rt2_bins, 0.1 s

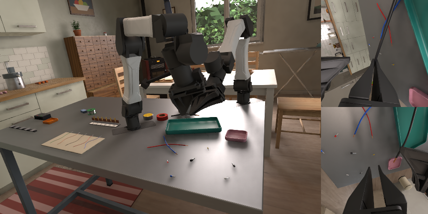R 361 -176 145, -4 34 -94, -78 57 24, 17. L 292 -114 105, 50 -68 -53, -7 58 -81, 4. Camera 889 -392 346, -92 25 -30, 30 95 -11

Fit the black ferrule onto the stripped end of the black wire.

0 131 125 124 116 123 147 198 129 135 130 140 128 115 253
